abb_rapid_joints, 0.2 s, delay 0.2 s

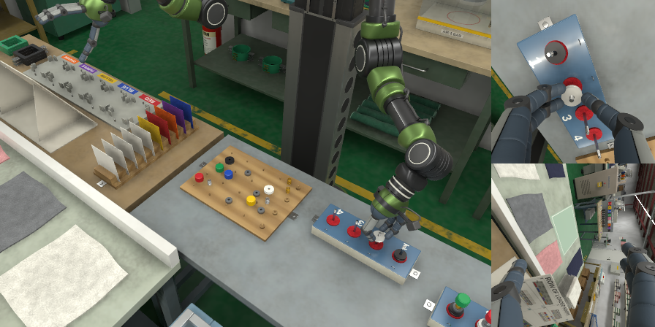R joints 14 15 117 0 -109 0, 648 -362 402, 87 -22 -44, 43 -11 90, 126, tips 0 -75 146, 12 74 147, -12 74 147. L joints 45 11 76 39 -77 101, 463 506 70, 0 0 -100, 88 -48 0, 22, tips 0 20 146, 12 -18 146, -12 -20 146. Torso joints 819. Base. Camera 1138 626 897, -56 -45 -69, -61 79 -1
T_ROB_R: MoveAbsJ [14.1,15.5,117.3,0.1,-108.7,-0.1], vmax, fine, tool0;
T_ROB_R: g_MoveTo 126.1;
T_ROB_R: Set_thumb [0.0,-74.9,145.6];
T_ROB_R: Set_index [11.5,73.7,146.7];
T_ROB_R: Set_middle [-11.5,73.7,146.7];
T_ROB_L: MoveAbsJ [45.0,11.3,75.7,39.2,-76.9,100.8], vmax, fine, tool0;
T_ROB_L: g_MoveTo 21.9;
T_ROB_L: Set_thumb [0.0,20.0,145.8];
T_ROB_L: Set_index [11.5,-18.4,146.5];
T_ROB_L: Set_middle [-11.5,-19.5,146.3];
Set_torso [818.7];
Set_base [0.0,0.0,0.0];

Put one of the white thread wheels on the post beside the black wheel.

T_ROB_R: Set_index [11.5,73.6,146.8];
T_ROB_R: Set_middle [-11.5,73.6,146.8];
T_ROB_L: MoveAbsJ [45.0,12.0,70.7,40.0,-73.5,97.9], vmax, fine, tool0;
T_ROB_L: g_MoveTo 7.3;
T_ROB_L: Set_thumb [0.0,14.3,144.3];
T_ROB_L: Set_index [11.5,-13.6,145.3];
T_ROB_L: Set_middle [-11.5,-14.8,145.0];
